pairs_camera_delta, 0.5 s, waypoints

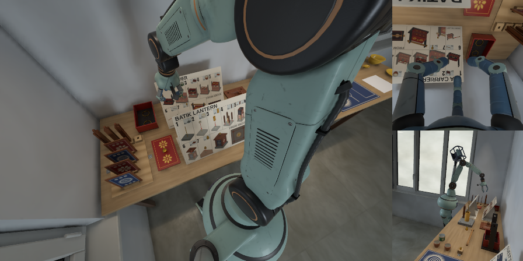R -127 -167 612, -17 30 94, -98 -17 -12, 44, tips 0 -30 147, 26 15 147, -26 15 147. Base. Head -32 57. Camera 1550, 0 -54 -84

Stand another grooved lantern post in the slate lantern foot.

position x=-193 y=+58 z=-2 rotation rx=-7.7 ry=-15.4 rz=-18.7 grip=+1 index index_x=+0 index_y=+0 index_z=+0 middle middle_x=+0 middle_y=+0 middle_z=+0 | base forward=+0 left=+0 turn_left=+0.0 | head pan=+0.1 tilt=-0.1
